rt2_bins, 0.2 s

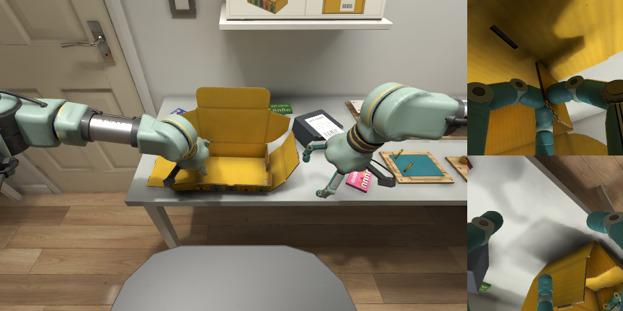R 441 -230 97, 23 12 -97, -21 98 7, 92, tips 0 -54 147, 47 27 147, -47 27 147. L 540 104 36, 51 -6 -86, 7 100 -3, 1, tips 0 10 132, 5 -5 129, -7 -5 130. Base. Head 0 47. Camera 104 -1 529, 68 0 -73, 0 -100 0

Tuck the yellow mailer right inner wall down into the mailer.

0 127 129 129 128 128 128 90 128 128 128 128 128 128 128 128 128 128 128 128 128 128 128 236 128 128 128 128 128 128 128 128 128 128 128 128 128 128
